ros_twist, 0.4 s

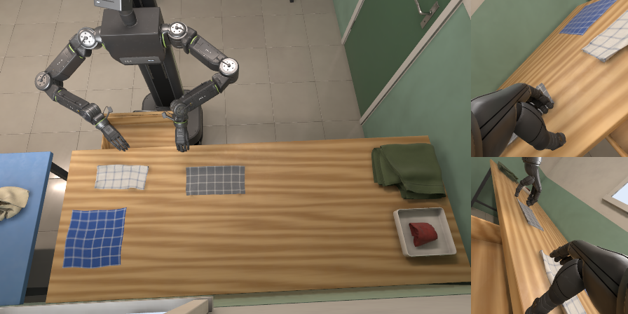R 511 -104 851, 25 22 -94, 67 66 33, 81, tips 13 -11 103, 18 89 104, 3 90 105, -10 90 102, -23 87 86. L 546 194 871, 0 0 -100, -100 5 0, 44, tips 13 -11 104, 18 -68 105, 3 -67 105, -10 -68 102, -23 -69 92. Base. Camera 1181 428 2217, -38 2 -92, 5 100 0

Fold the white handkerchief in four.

right_twist: {linear: {x: 0.169, y: -0.021, z: 0.006}, angular: {x: -0.30, y: 0.27, z: 0.44}}
right_gripper: {position: 0.081}
right_thumb: {thumb_x: 0.000, thumb_y: 0.000, thumb_z: 0.000}
right_index: {index_x: 0.000, index_y: 0.000, index_z: 0.000}
right_middle: {middle_x: 0.000, middle_y: 0.000, middle_z: 0.000}
right_ring: {ring_x: 0.000, ring_y: 0.000, ring_z: 0.000}
right_little: {little_x: 0.000, little_y: 0.000, little_z: 0.000}
left_twist: {linear: {x: 0.000, y: 0.000, z: 0.000}, angular: {x: 0.00, y: 0.00, z: 0.00}}
left_gripper: {position: 0.044}
left_thumb: {thumb_x: 0.000, thumb_y: 0.000, thumb_z: 0.000}
left_index: {index_x: 0.000, index_y: 0.000, index_z: 0.000}
left_middle: {middle_x: 0.000, middle_y: 0.000, middle_z: 0.000}
left_ring: {ring_x: 0.000, ring_y: 0.000, ring_z: 0.000}
left_little: {little_x: 0.000, little_y: 0.000, little_z: 0.000}
cmd_vel: {linear: {x: 0.000, y: 0.000}, angular: {z: 0.000}}
